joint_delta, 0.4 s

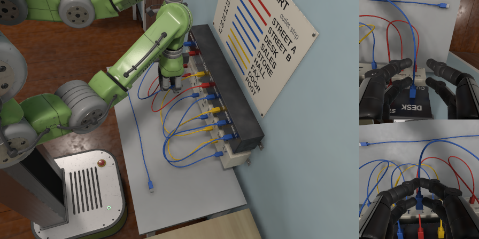R joints -28 -13 67 61 113 156 54, 446 -5 253, 0 0 -100, 6 100 0, 0, tips 19 -3 146, 18 6 147, -18 11 145, -18 -12 145. L joints 1 -11 75 48 60 -148 -28, 513 206 262, 0 0 -100, -5 100 0, 22, tips 19 19 146, 18 -19 147, -18 -19 147, -18 20 147. Torso joints 801. Base. Camera 257 -530 925, 24 49 -84, 95 -29 10

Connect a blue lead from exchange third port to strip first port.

R457588438449557434589500t500531477i500457465m500459471r500541472 L555427531488487508598499t500500500i500500500m500501500r500499500 T499 B500500500
